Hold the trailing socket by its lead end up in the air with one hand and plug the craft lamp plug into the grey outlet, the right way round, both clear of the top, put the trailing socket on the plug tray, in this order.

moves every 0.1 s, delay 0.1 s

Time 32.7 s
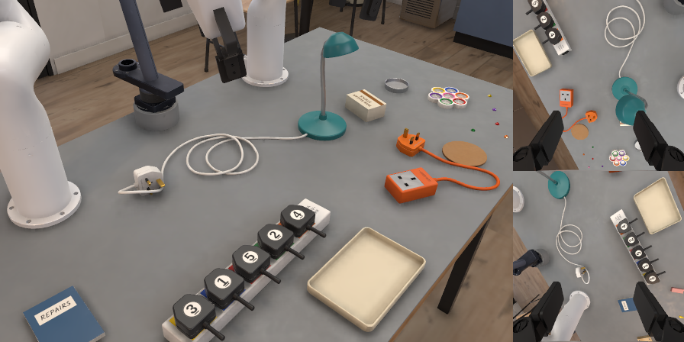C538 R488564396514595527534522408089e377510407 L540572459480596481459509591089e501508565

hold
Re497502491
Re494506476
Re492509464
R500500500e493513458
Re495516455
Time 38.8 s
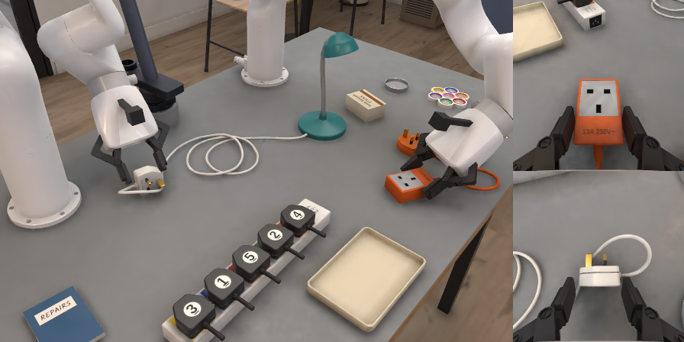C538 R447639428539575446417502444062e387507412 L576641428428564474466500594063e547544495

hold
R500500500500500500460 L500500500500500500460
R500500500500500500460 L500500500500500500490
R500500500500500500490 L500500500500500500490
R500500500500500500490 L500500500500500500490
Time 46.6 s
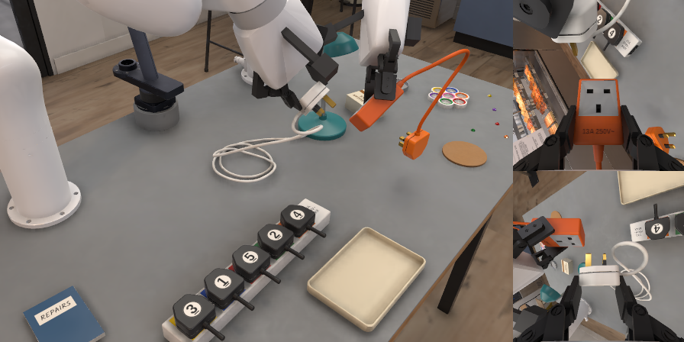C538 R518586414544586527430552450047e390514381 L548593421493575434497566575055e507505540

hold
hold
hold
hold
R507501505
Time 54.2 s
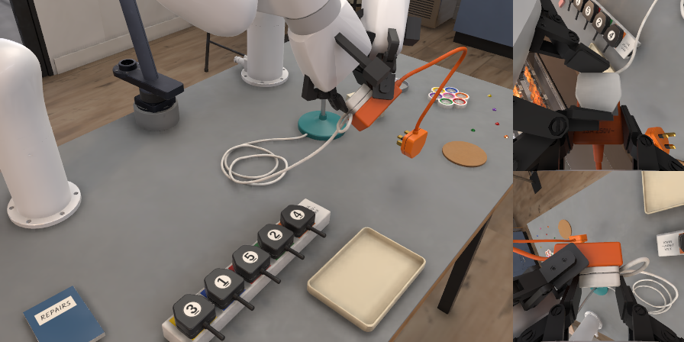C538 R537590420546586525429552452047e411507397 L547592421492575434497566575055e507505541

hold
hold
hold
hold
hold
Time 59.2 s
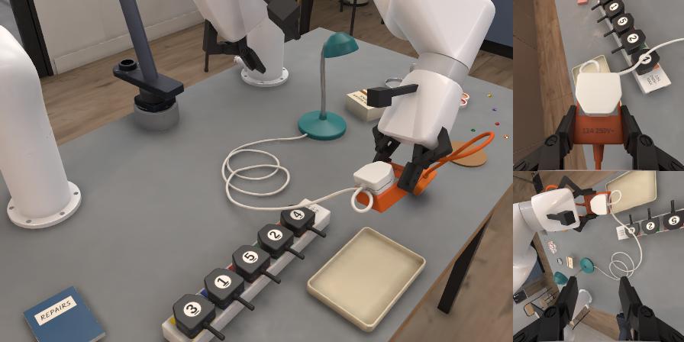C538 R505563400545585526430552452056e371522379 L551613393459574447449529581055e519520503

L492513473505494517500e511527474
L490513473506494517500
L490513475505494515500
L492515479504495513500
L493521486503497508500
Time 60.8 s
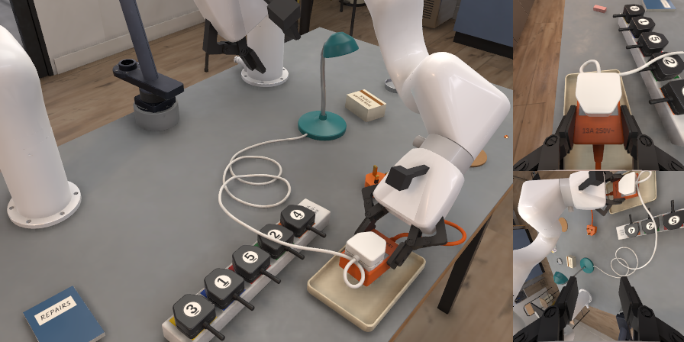C538 R505563400545585526430552452056e371522379 L546633376442563449434500575055e529543484

L500514500
L500511499
L500509500
L500507500
L500506501
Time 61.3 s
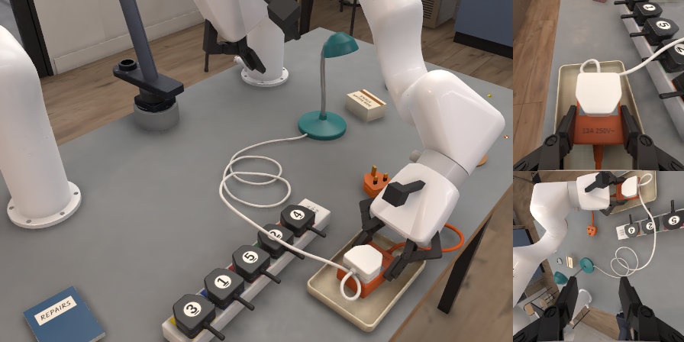C538 R505563400545585526430552452056e371522379 L545640376441563449434499575055e530547483

hold
hold
L499503501500500500514
L499501501
hold
hold
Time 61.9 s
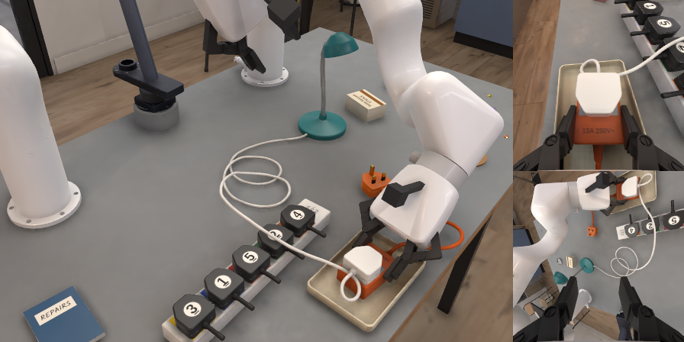C538 R505563400545585526430552452056e371522379 L545640376442563449434500575055e530547483

L500500500
hold
hold
hold
hold
L502491501
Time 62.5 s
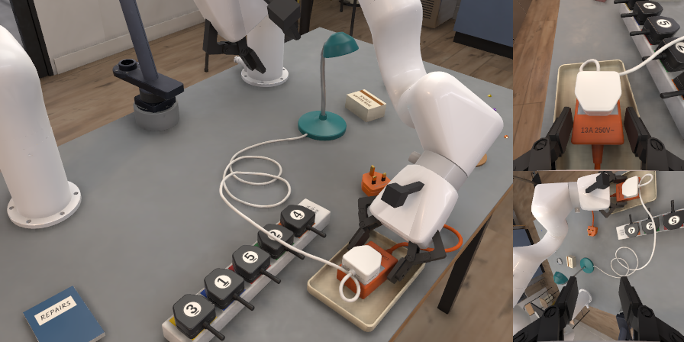C538 R505563400545585526430552452056e371522379 L545640376441563449434499575069e530547483

L503481503
L506468504500499500500e495482508
L507462506e494480510
L507453506
L509447507
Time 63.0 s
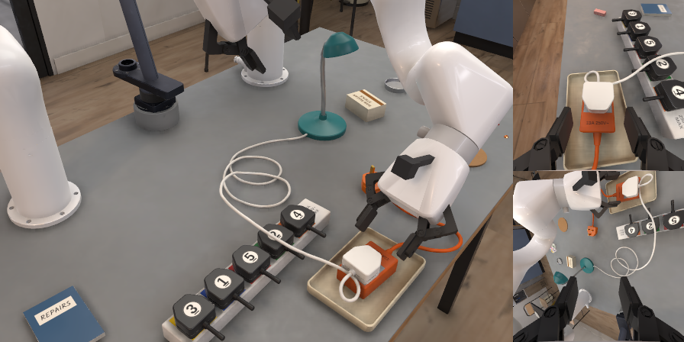C538 R505563400545585526430552452056e371522379 L548627378442563448433499574069e529540486

L509447508
L508452507
L507460506
L505467504
L502482503
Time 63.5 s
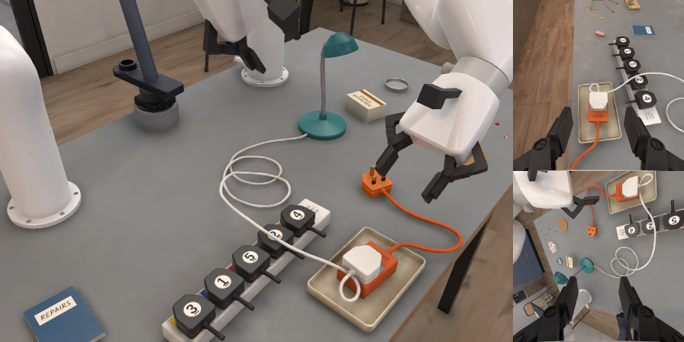C538 R505563400545585526430552452056e371522379 L551604381442563448433499574069e527530494

hold
L499501500
hold
hold
hold
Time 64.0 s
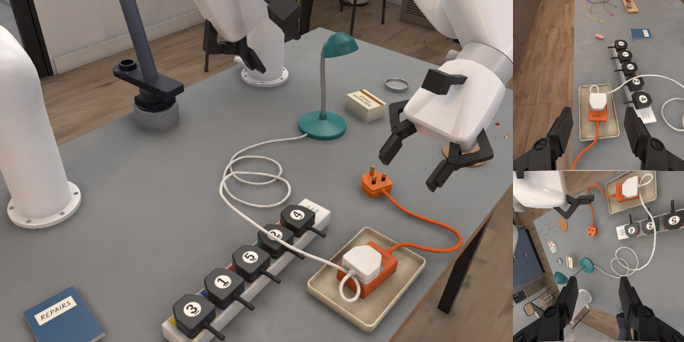C538 R505563400545585526430552452056e371522379 L552599382442563448433499574069e527528495

L500500500
hold
hold
hold
hold
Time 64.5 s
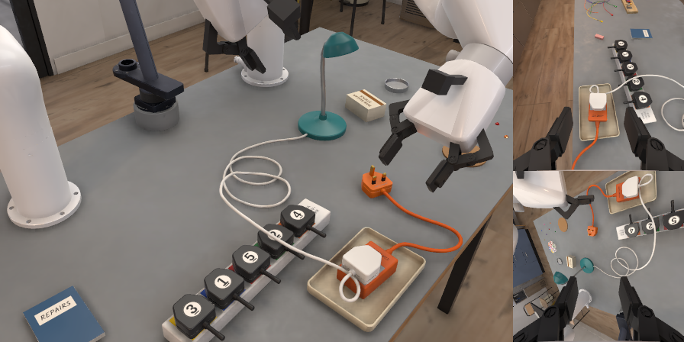C538 R505563400545585526429552452056e371522379 L552599382442563449433499574069e527529495

hold
hold
hold
hold
hold
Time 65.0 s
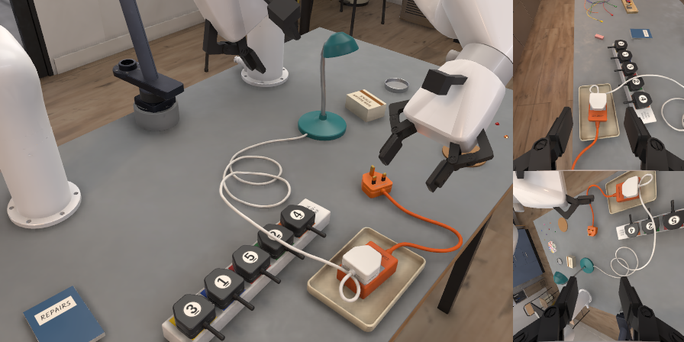C538 R505563400545585526429552452056e371522379 L552599382442563449433499574069e527529495

done
